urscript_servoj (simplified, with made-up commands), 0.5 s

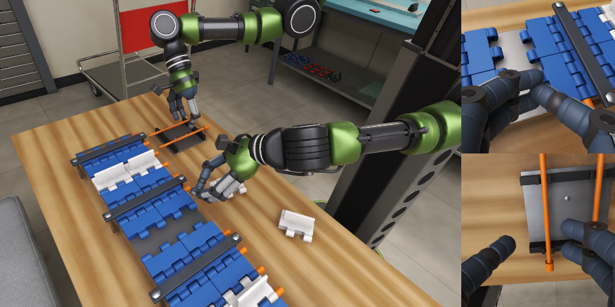R joints 8 20 71 37 -106 71, 564 -229 100, 0 0 -100, 28 -96 0, 39, tips 0 -29 145, 12 28 147, -12 28 147. L joints -12 1 87 52 -48 54, 621 54 126, 76 -8 -64, -11 -99 0, 0, tips 0 2 142, 12 -4 144, -12 -5 144. Torso joints 813. Base. Camera 742 414 581, -34 -65 -68, -91 40 7
right: servoj([0.1479, 0.3522, 1.2358, 0.6524, -1.8570, 1.2449])
right: rq_move(176)
right: set_thumb([0.000, -0.029, 0.145])
right: set_index([0.012, 0.028, 0.147])
right: set_middle([-0.012, 0.028, 0.147])
left: servoj([-0.2036, 0.0115, 1.5209, 0.8989, -0.8405, 0.9469])
left: rq_move(255)
left: set_thumb([0.000, 0.002, 0.142])
left: set_index([0.012, -0.004, 0.144])
left: set_middle([-0.012, -0.005, 0.144])
set_torso([0.813])
set_base([0.000, 0.000, 0.0000])

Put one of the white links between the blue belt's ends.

right: servoj([0.1480, 0.3514, 1.2372, 0.6526, -1.8575, 1.2452])
right: rq_move(175)
right: set_index([0.012, 0.028, 0.146])
right: set_middle([-0.012, 0.028, 0.146])
left: servoj([-0.3537, -0.0824, 1.5951, 0.7435, -0.6858, 1.1873])
left: rq_move(179)
left: set_thumb([0.000, 0.029, 0.145])
left: set_index([0.012, -0.028, 0.146])
left: set_middle([-0.012, -0.028, 0.147])
set_base([0.000, 0.000, 0.0001])
